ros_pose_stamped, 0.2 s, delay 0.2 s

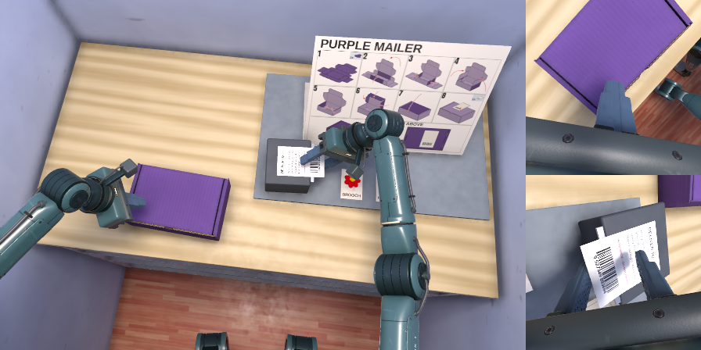R 624 -133 97, -12 59 -79, 1 80 60, 51. L 496 258 160, 14 -30 -94, -92 -40 -1, 0. Base. Camera 286 -24 1026, 31 1 -95, 3 -100 -1
right_pose: {position: {x: 0.6240, y: -0.1331, z: 0.0966}, orientation: {x: 0.017, y: -0.947, z: -0.315, w: 0.060}}
right_gripper: {position: 0.0513}
left_pose: {position: {x: 0.4958, y: 0.2582, z: 0.1602}, orientation: {x: 0.823, y: -0.542, z: 0.143, w: 0.086}}
left_gripper: {position: 0.0000}
base: {forward: 0.0000, left: 0.0000, turn_left: 0.000}

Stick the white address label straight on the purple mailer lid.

right_pose: {position: {x: 0.6238, y: -0.1372, z: 0.1027}, orientation: {x: 0.018, y: -0.947, z: -0.315, w: 0.060}}
right_gripper: {position: 0.0126}
left_pose: {position: {x: 0.4958, y: 0.2584, z: 0.1601}, orientation: {x: 0.823, y: -0.542, z: 0.144, w: 0.087}}
base: {forward: 0.0000, left: 0.0002, turn_left: 0.000}
